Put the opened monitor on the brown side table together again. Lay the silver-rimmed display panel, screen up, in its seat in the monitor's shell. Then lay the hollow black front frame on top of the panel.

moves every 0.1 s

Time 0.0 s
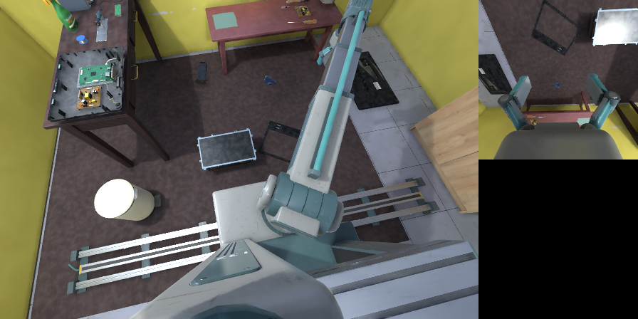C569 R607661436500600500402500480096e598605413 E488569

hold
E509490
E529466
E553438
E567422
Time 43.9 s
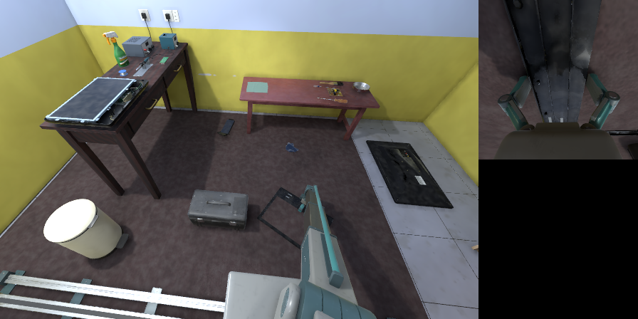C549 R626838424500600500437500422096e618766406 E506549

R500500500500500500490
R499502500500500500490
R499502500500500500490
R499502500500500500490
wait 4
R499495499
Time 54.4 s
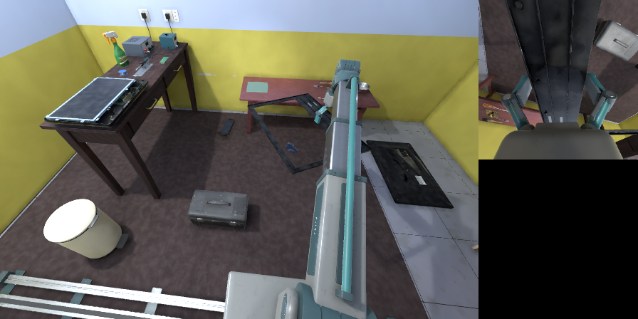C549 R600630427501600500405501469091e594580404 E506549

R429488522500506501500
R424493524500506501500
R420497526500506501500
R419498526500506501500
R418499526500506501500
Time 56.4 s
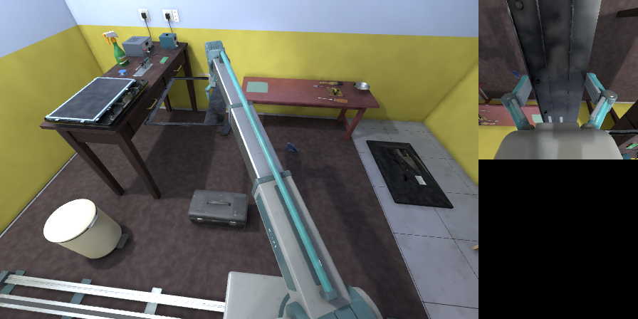C549 R475628468501600500400501504091e482576445 E506549

R426499522500506501500
R440499519
R456499514500503501500
R474499508
hold
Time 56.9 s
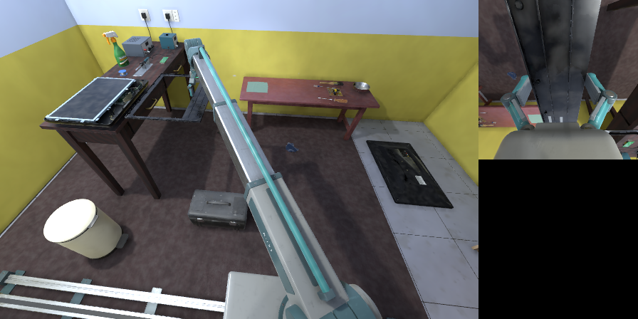C549 R451628475501600499401501510091e461576453 E506549

hold
hold
hold
R500500500501500501500 B500502500
B500508500
B501518500
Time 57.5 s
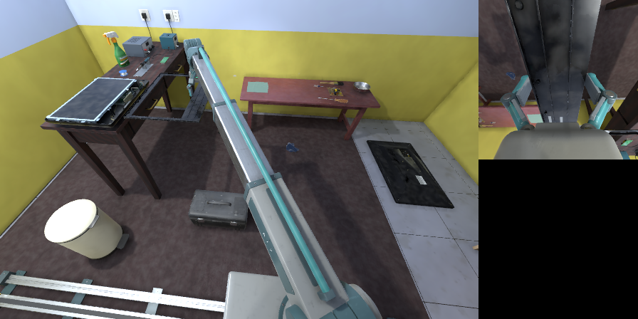C549 R451628475500600500401500510091e460576453 E506549

B501528500
B500537500
B500545500
B500552500
B500559500
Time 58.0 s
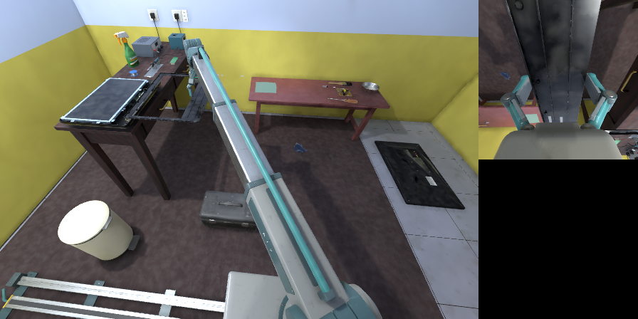C549 R451628475500600500401500510091e463576452 E506549

B500564500
B501568500
B501571500
B500573501
B500573501
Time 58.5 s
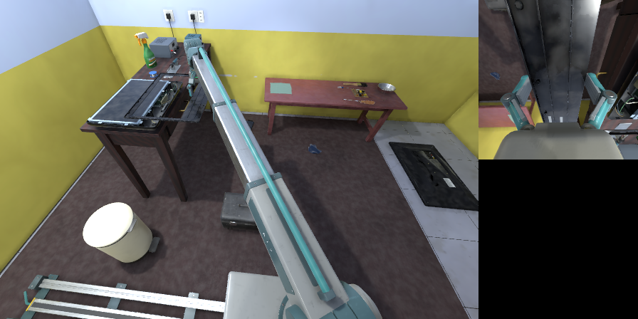C549 R451628475500600500401500510091e460576453 E506549

B500572500
B500570500
B501567500
R500499500 B501562500
B500556500
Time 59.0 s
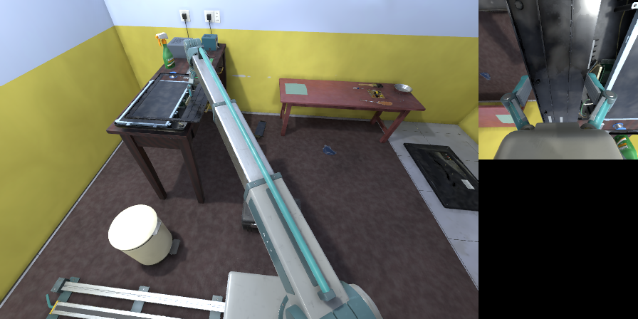C549 R451628475500600500401500510091e463576452 E506549

B500549500
B500542500
B500533500
B500524500
B500514500
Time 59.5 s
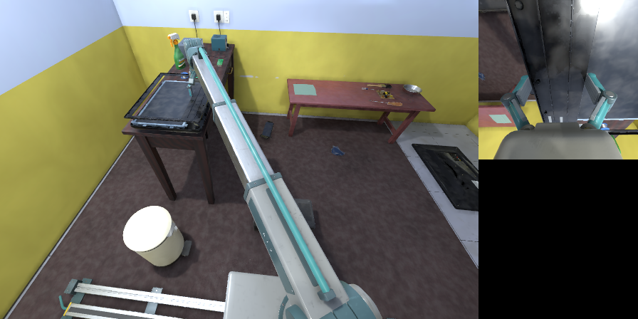C549 R451628475500600500401500510091e461576452 E506549

hold
hold
hold
hold
hold
hold
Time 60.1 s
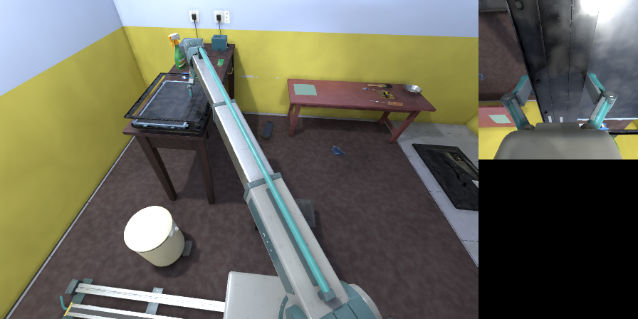C549 R451628475500600500401500510091e460576452 E506549

R501503500
R501508500
R503515500
R503520500
R503520500
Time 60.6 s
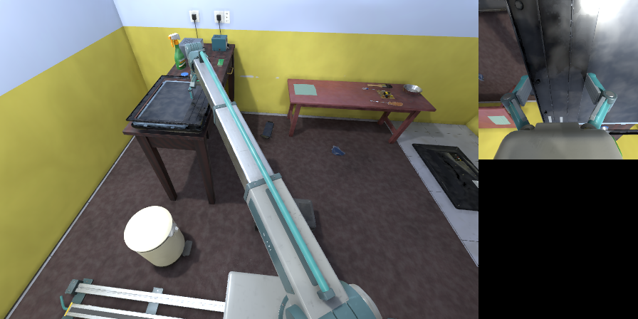C549 R451633475500600500401500510091e461579452 E506549

R502516500
R501511500
R500508500500501501500
hold
R500502500
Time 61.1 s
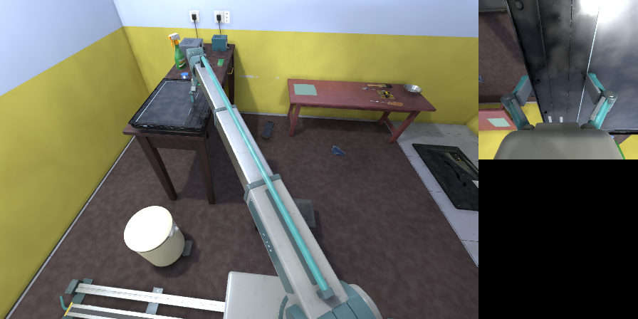C549 R452637475500600500401500511091e461584452 E506549

hold
hold
R500500500500500500510
hold
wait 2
R500497500
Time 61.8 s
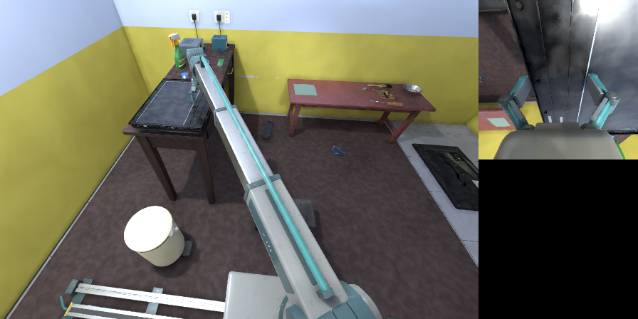C549 R452637475500600500401500511096e461584452 E506549

R500490500
R504480499
R511468499
R522459498
R532452497
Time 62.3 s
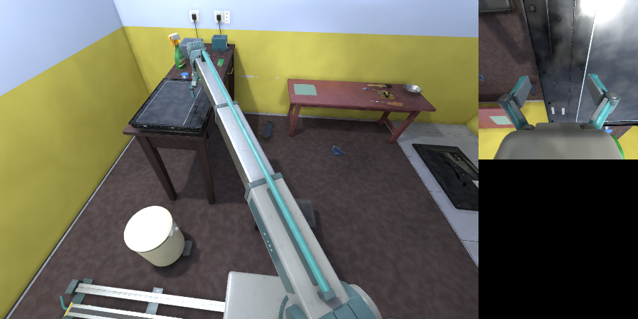C549 R454629475500600500401500511096e464577452 E506549

R536452496
R536454496
R530462496
R523472497
R514483498
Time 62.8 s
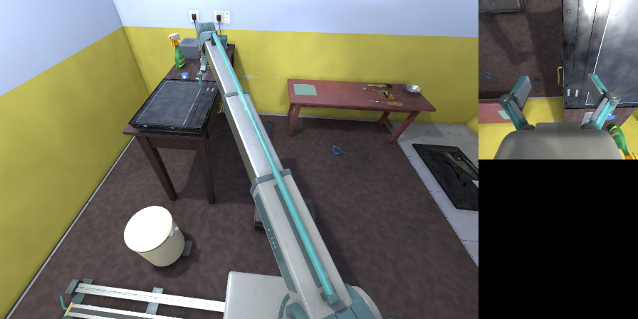C549 R467612474500600500401500511096e475562451 E506549

R507491499
hold
hold
hold
hold
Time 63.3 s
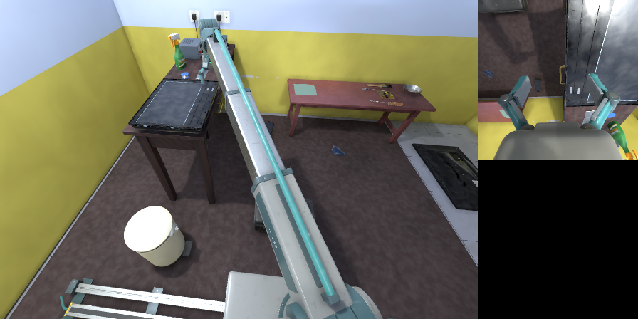C549 R469610473500600500401500511096e477560450 E506549

hold
hold
hold
hold
hold
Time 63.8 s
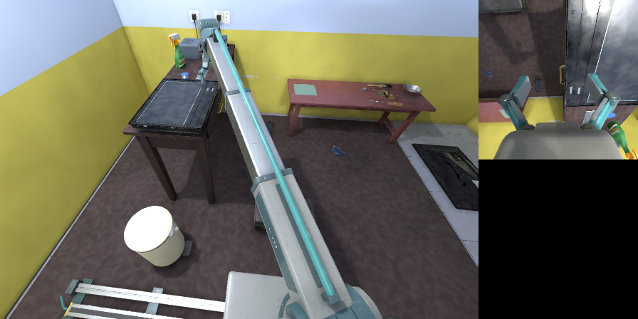C549 R469610473500600500401500511096e477560450 E506549

done
